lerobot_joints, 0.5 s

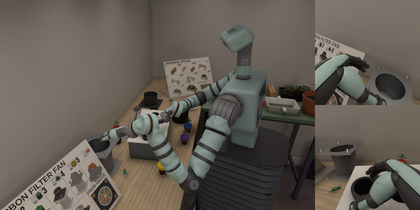R joints 60 4 -63 92 29 -65 125, 417 250 133, -7 77 -64, 99 10 2, 68, tips 13 0 104, 18 79 105, 3 83 105. L joints 11 39 41 126 73 -107 104, 446 481 261, 66 -39 -64, -50 -87 0, 72, tips 12 3 104, 20 -81 105, 6 -81 105. Torso joints 248. Base. Camera -124 1075 829, 45 -76 -47, -87 -50 -1
{"right_j1.pos": 59.9, "right_j2.pos": 3.7, "right_j3.pos": -63.3, "right_j4.pos": 92.5, "right_j5.pos": 29.3, "right_j6.pos": -65.5, "right_j7.pos": 124.9, "right_grip.pos": 85, "right_thumb_x.pos": 12.9, "right_thumb_y.pos": -0.2, "right_thumb_z.pos": 104.5, "right_index_x.pos": 17.8, "right_index_y.pos": 78.9, "right_index_z.pos": 105.4, "right_middle_x.pos": 3.4, "right_middle_y.pos": 82.6, "right_middle_z.pos": 105.1, "left_j1.pos": 11.2, "left_j2.pos": 38.5, "left_j3.pos": 41.1, "left_j4.pos": 126.2, "left_j5.pos": 72.6, "left_j6.pos": -106.7, "left_j7.pos": 104.2, "left_grip.pos": 89, "left_thumb_x.pos": 12.4, "left_thumb_y.pos": 3.3, "left_thumb_z.pos": 104.4, "left_index_x.pos": 20.2, "left_index_y.pos": -81.2, "left_index_z.pos": 105.0, "left_middle_x.pos": 5.5, "left_middle_y.pos": -81.4, "left_middle_z.pos": 105.2, "t1.pos": 247.7, "forward.pos": 0.0, "left.pos": 0.0, "turn_left.pos": 0.0}

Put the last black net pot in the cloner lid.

{"right_j1.pos": 61.8, "right_j2.pos": 9.6, "right_j3.pos": -58.7, "right_j4.pos": 100.8, "right_j5.pos": 37.3, "right_j6.pos": -72.2, "right_j7.pos": 125.1, "right_grip.pos": 83, "right_thumb_x.pos": 13.0, "right_thumb_y.pos": -0.8, "right_thumb_z.pos": 104.4, "right_index_x.pos": 17.8, "right_index_y.pos": 79.0, "right_index_z.pos": 105.4, "right_middle_x.pos": 3.3, "right_middle_y.pos": 79.0, "right_middle_z.pos": 105.1, "left_j1.pos": 17.6, "left_j2.pos": 40.4, "left_j3.pos": 28.3, "left_j4.pos": 123.4, "left_j5.pos": 69.6, "left_j6.pos": -109.5, "left_j7.pos": 106.2, "left_grip.pos": 89, "left_thumb_x.pos": 12.2, "left_thumb_y.pos": 3.2, "left_thumb_z.pos": 104.5, "left_index_x.pos": 20.2, "left_index_y.pos": -81.4, "left_index_z.pos": 104.9, "left_middle_x.pos": 5.5, "left_middle_y.pos": -81.6, "left_middle_z.pos": 105.2, "t1.pos": 246.7, "forward.pos": 0.0, "left.pos": 0.1, "turn_left.pos": 0.0}
